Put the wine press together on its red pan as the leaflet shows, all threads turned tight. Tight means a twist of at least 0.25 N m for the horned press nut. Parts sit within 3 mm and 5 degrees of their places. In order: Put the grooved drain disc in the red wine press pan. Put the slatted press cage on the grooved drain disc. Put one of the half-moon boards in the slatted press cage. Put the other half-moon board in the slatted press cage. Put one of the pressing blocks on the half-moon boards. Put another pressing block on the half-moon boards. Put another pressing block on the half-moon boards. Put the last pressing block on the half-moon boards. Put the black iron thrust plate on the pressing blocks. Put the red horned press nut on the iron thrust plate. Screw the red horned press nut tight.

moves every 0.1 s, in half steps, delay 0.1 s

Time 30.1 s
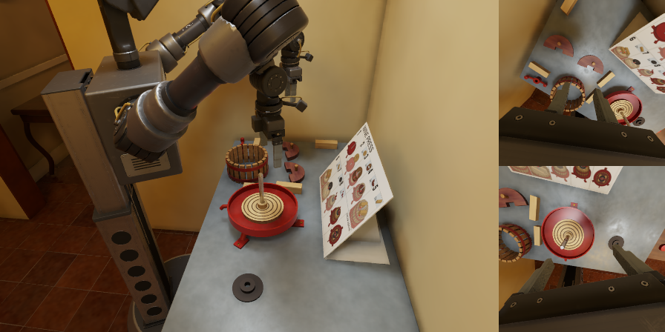C535 R504615430500600500527500404110e501518373 L528614527501600500527500404045e474532557

R499508516500510503460
R498518534500522503460
R497532562499542506500
R498544587500558510500
R496554604501568512500e547540598
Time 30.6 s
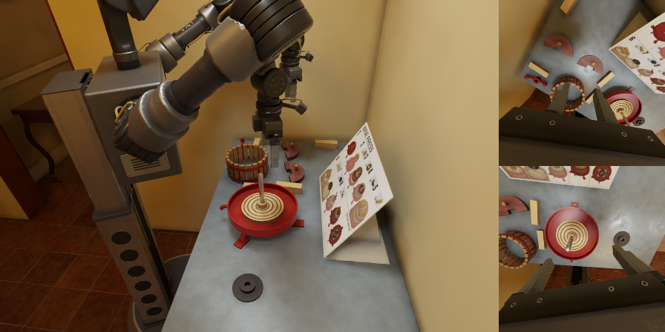C535 R503619438497600500506500400109e507521385 L528614527501600500527500404045e474532557

R497556608503570513460e543546596
R495556609504570512460
R495556609506572511468
R497558611507574510500
R499556611510574507500
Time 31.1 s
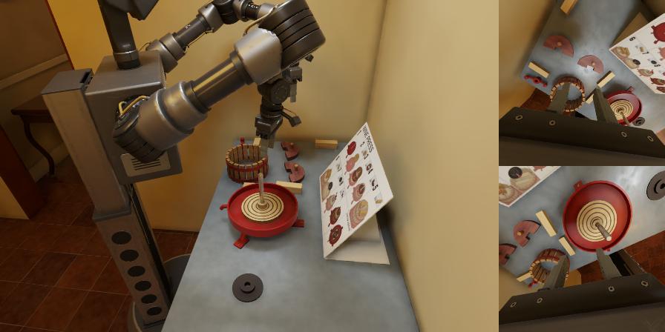C535 R502633465488599506447499415042e516535408 L528614527501600500527500404045e474532557

R501556610510572507500
R501554610512572506500e514566565
R502554612514572505500e508566567
R502554612514572505500e502568572
R504556610514572502500
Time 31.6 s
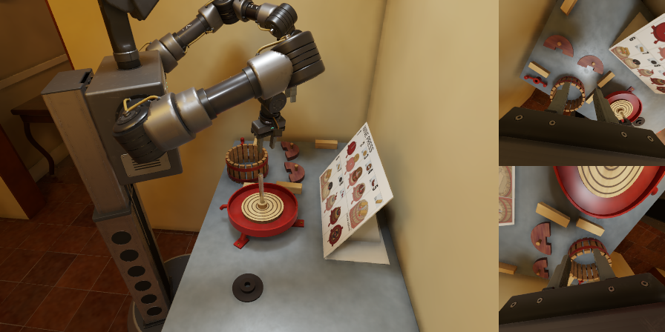C535 R502648493490597522407499463042e519553425 L528614527501600500527500404045e474532557

R506554606513572500500
R504552598512566499500
R504548585512556499500
R504542552508534497500
R503534523505516496500
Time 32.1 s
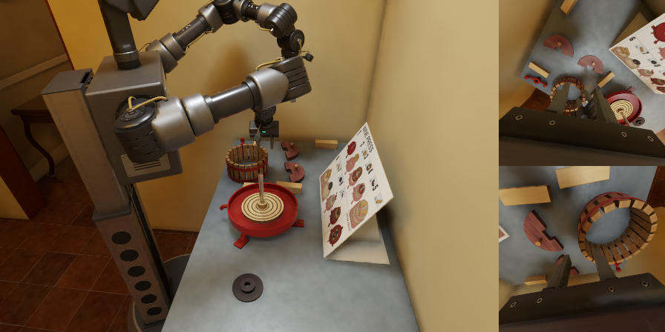C535 R502661517504594532401499516042e515568443 L528614528501600500527500404045e474532557

R504526505503506498500
R503518500
hold
R500502500
hold
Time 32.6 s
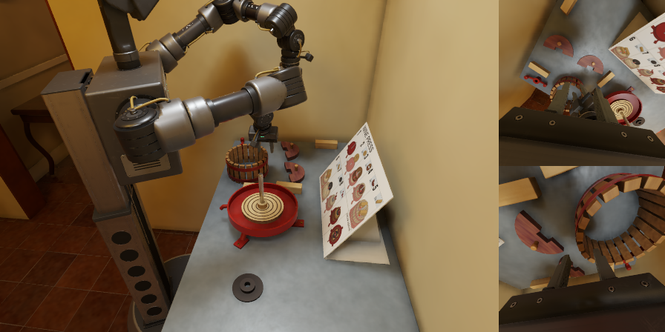C535 R503666518507594534402500521042e515572443 L528614527501600500527500404045e474532557

hold
hold
R500516497
R500534497499500498500
R499552498
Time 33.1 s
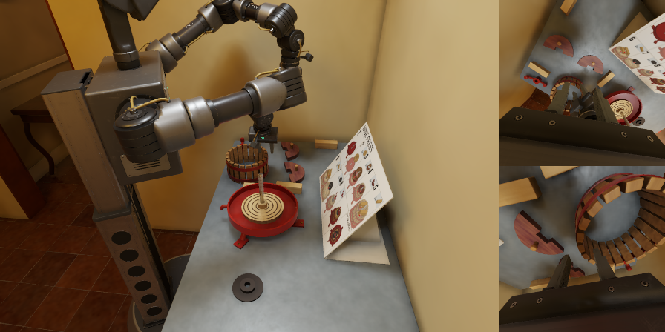C535 R503669518507594533402500521042e515574444 L528614527501600500527500404045e474532557

R500558500
R499552498
R500536500
R500516500
R500504500
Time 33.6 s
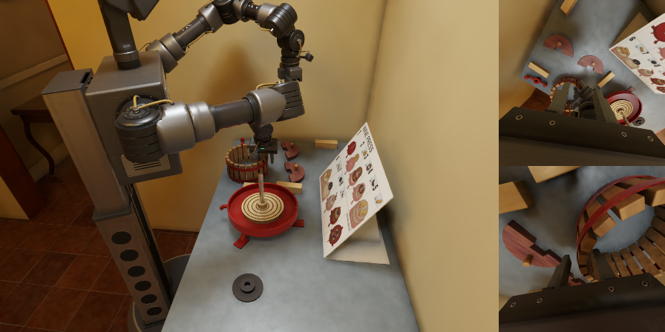C535 R503680518507594533402500521042e515582445 L528614527501600500527500404045e474532557

hold
R500500500500500500460
R500500500500500500460
R500500500500500500460
hold
R499500498500500500473
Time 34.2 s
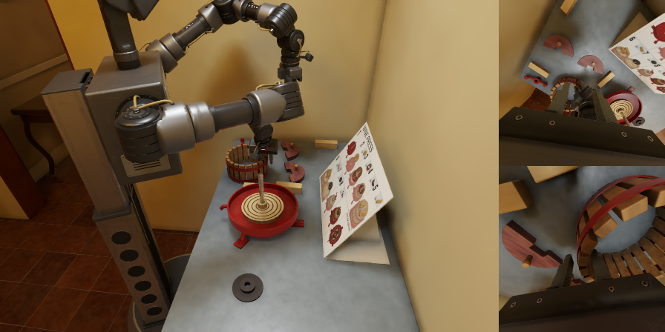C535 R503680518508594533402501521018e514582445 L528614527501600500527500404045e474532557

hold
R502500499
hold
hold
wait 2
R502482499
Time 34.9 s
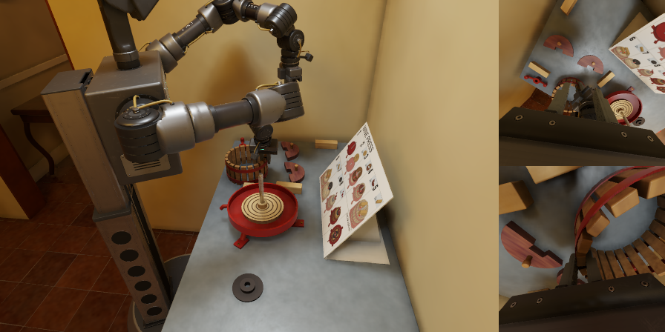C535 R502680518507594533402500521016e515582445 L528614527501600500527500404045e474532557

R500462497500498500500
R500426490501490502500e509436483
R496404475501482504500
R499386456500472503500
R499388443500464503500
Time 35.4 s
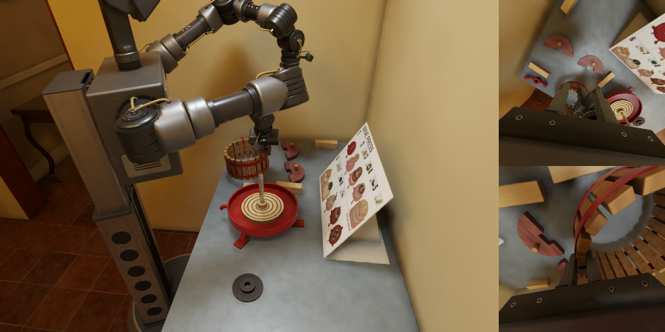C535 R503663514504594533400501509016e517567439 L528614528501600500527499404045e474532557

R501392436500460503500
R501396436501460504500
R500396434501458504500
R502394433500458503500e497422414
R501396432500456503500e491424416
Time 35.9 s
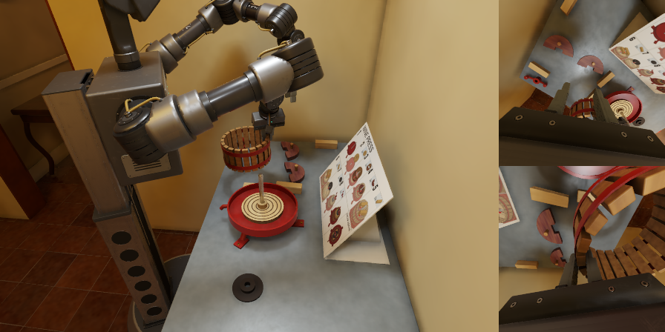C535 R504637497492594532404501472016e519547418 L528614527500600500527500404045e474532557

R500402427500454503500e487432417
R500422412501444504500e485446411
R504442396501436504500e485458408
R505476385500430503500e488476418
R505506388500432503500e493492435
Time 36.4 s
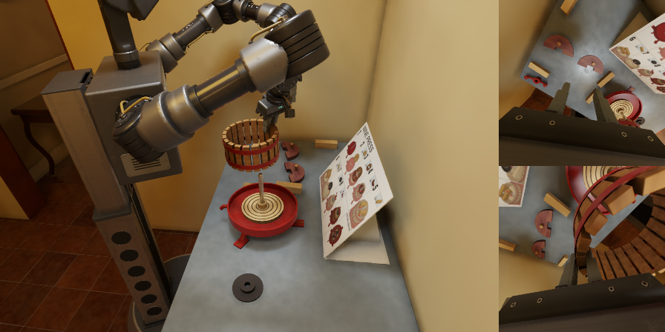C535 R505620475477594525430502429016e516534397 L528614527501600500527500404045e474532557

R502554420498454504500e509524468
R500590464498480504500e524552502
R498610491e531570521
R499602498e526568528
R499582498e519556525
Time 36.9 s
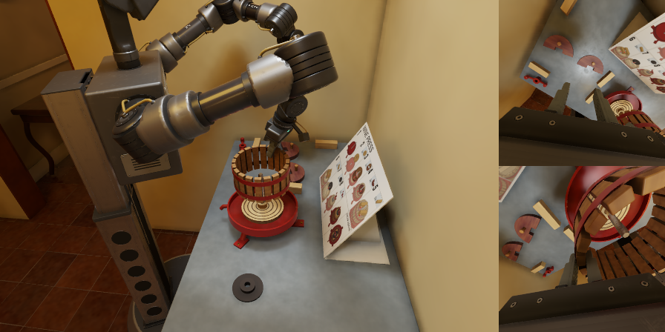C535 R506641465472594520446502416016e521546395 L528615527501600500527500404045e474532557

R498558497
R498534497
R498520497
R499512498
R499510498
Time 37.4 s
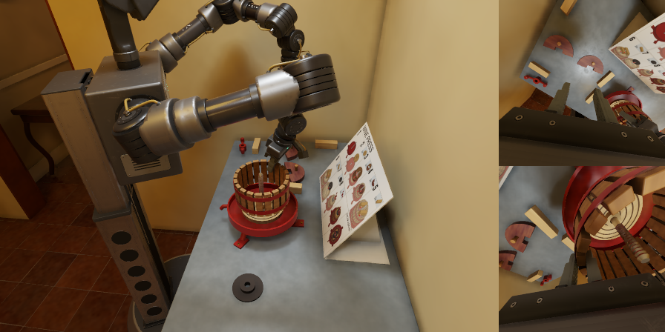C535 R505651464472594520446501416016e523553397 L528614527501600500527500404045e474532557

R499506498494500502500
hold
hold
hold
hold
R499510498495502504500
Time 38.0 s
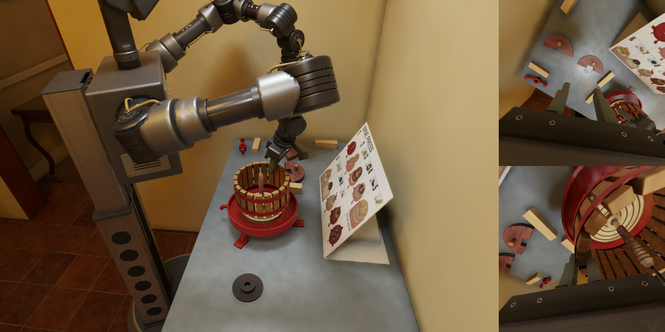C535 R505653464472594518446500416016e524554398 L528614527501600500527500404045e474532557

R498526497492504503500
R498540497
R499546498
R499538498
R499524498
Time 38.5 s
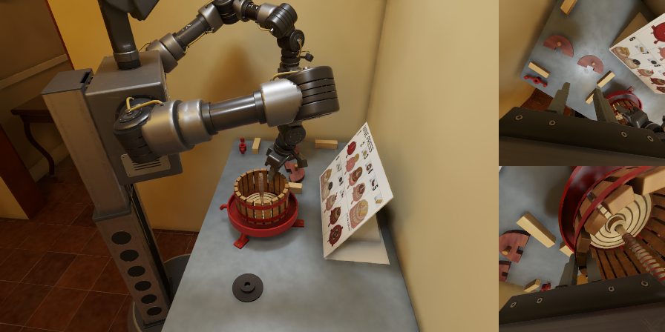C535 R505662464471594517445498417016e525561400 L528614527501600500527500404045e474532557

R499508498
R499500498
hold
hold
R497500500500502500514
hold
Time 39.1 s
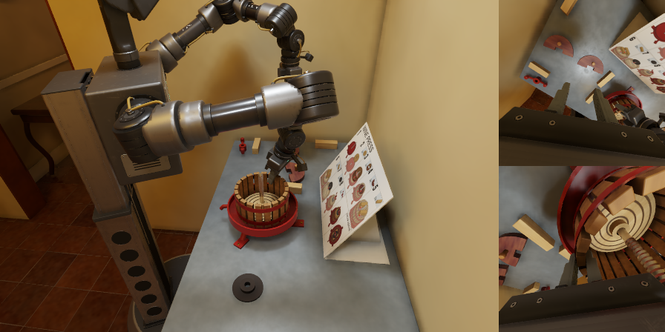C535 R505664464471594516445497417016e525562401 L528614527501600500527500404045e474532557

R497500500501500502500
hold
hold
hold
hold
hold
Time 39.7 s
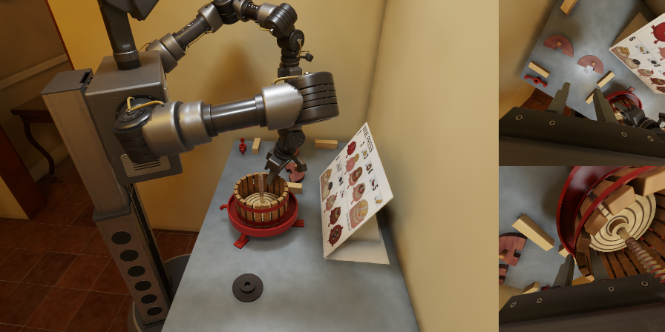C535 R505664464471594517445498417030e525563401 L528614527501600500527500404045e474532557

R500486500 L500512507500490497494
R500470500 L505530516502476496500
R502442499499502498500 L509556531504456492500
R505424494498506497500e487438480 L513576543506440488500
R523422475494520492500e482432466 L513588550509430486500
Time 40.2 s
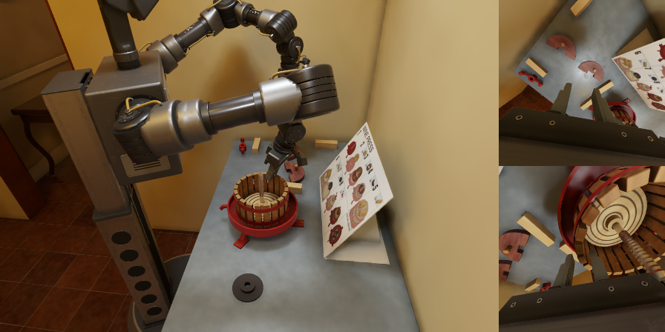C535 R506654463472595517443498418030e524555398 L530624533505600503552500414039e475539562

R541434451489534486500e479438453 L513594553512424486500
R553448434485546484500e477444447 L512594552513424487500
R559454425482550483500 L512594552514426489500
R559458425481550485500 L512594552517426492500
R557460429479550486500 L508594554518424494500e532568463
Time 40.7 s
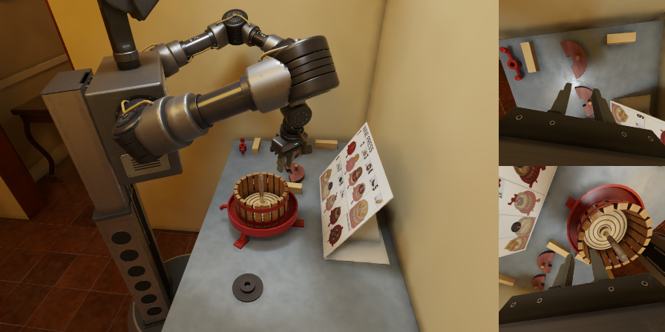C535 R518640448491599512417499445030e518541386 L533648546507598519593500464039e481557563

R548466438482544489500 L507592555518424497500e531562451
R540470447483536491500 L507592552518426497500
R526480462488524494500 L506584544517434499500
R516486478492516496500 L502578536514444502500
R507494490 L503558523508466501500
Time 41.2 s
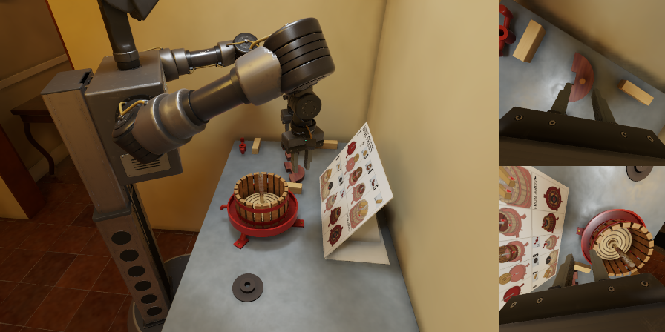C535 R527634437500600501404500470030e515535382 L534670558492594533597501523039e488577550

R502498496497502500500 L501542512504484499500
L500524503
L500516500
L500508500
hold
